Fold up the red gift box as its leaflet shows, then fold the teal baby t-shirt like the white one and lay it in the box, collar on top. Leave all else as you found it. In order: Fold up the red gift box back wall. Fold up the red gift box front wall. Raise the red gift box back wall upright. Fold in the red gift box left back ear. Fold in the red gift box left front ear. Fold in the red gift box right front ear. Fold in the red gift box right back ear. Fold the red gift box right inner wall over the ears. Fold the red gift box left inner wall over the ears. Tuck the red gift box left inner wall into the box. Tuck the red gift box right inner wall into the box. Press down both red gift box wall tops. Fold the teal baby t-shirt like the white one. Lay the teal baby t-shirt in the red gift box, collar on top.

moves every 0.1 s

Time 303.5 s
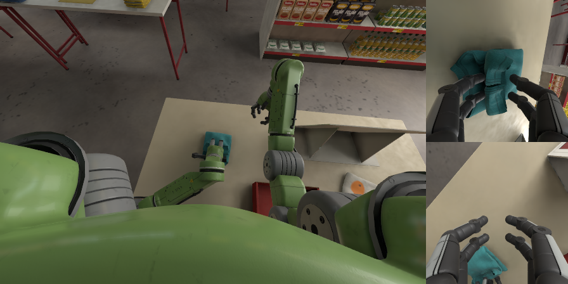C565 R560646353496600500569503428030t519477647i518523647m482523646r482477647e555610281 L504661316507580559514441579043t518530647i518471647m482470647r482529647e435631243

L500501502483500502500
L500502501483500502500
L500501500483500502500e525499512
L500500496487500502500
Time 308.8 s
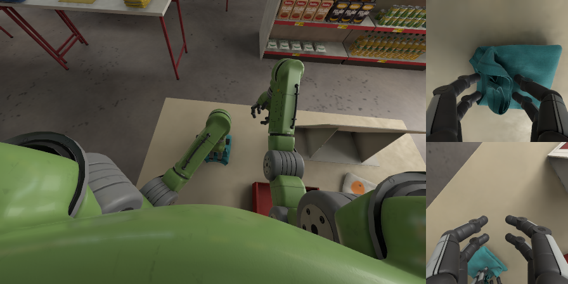C565 R560646353496600500569503428030t519477647i518523647m482523646r482477647e555610281 L506664315500600500516500599057t518537647i518463647m482463646r482537646e457621258

L498503487
L498501486
L498500486
L497500486
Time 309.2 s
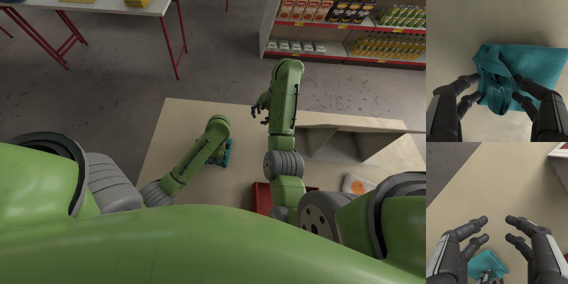C565 R560646353496600500569503428030t519477647i518523647m482523646r482477647e555610281 L505664310500600501516499599057t518537647i518463647m482463646r482537646e455622254

L497500487
L498500487
L498500486
L497500487
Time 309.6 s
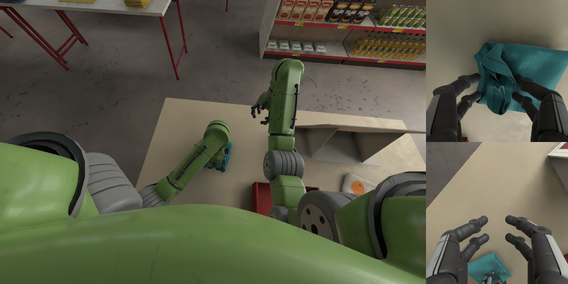C565 R560646353496600500569503428030t519477647i518523647m482523646r482477647e555610281 L504664304500600501516499599058t518537647i518463647m482463646r482537646e452621251

L498500491
hold
hold
hold
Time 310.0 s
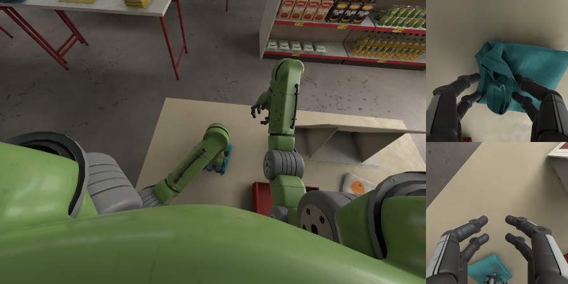C565 R560646353496600500569503428030t519477647i518523647m482523646r482477647e555610281 L504665302500600500516500599058t518537647i518463647m482463646r482537646e450621250

hold
hold
hold
hold
hold
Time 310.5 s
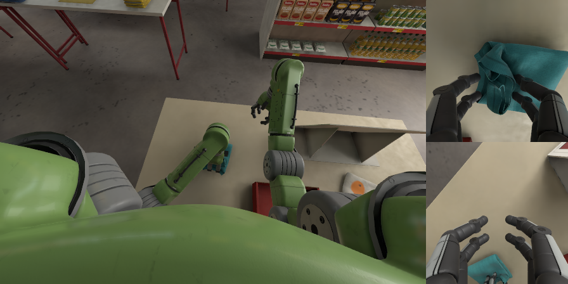C565 R560646353496600500569503428030t519477647i518523647m482523646r482477647e555610281 L504665302500600500516500599058t518537647i518463647m482463646r482537646e450621250

hold
hold
hold
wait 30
R485500494499494500500t500496500i500504500m500504500r500496500e494493495 Le500501500
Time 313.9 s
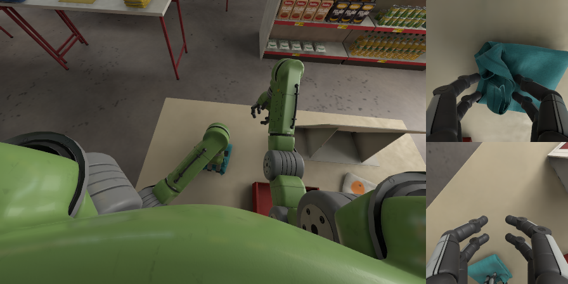C565 R560646353496600500569503428030t519477647i518523647m482523646r482477647e555610281 L504665302500600500516500599058t518537647i518463647m482463646r482537646e450621250

R470501489497487500500t500490500i500510500m500510500r500490500
R461502486497483499500 L499500499
R460504485497483499500
R461505485496483500500i500503500
